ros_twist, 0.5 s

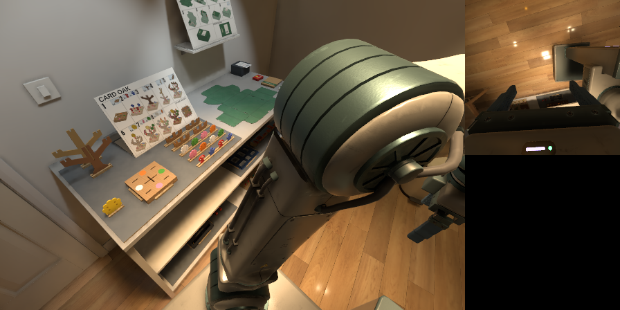R -156 -361 277, 0 0 -100, 0 100 0, 110. Base. Camera -17 93 684, 51 -50 -70, -70 -72 0

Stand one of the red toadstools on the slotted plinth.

twist: {linear: {x: 0.002, y: 0.001, z: 0.000}, angular: {x: 0.00, y: 0.00, z: 0.00}}
gripper: {position: 0.110}
cmd_vel: {linear: {x: 0.105, y: -0.006}, angular: {z: -0.190}}
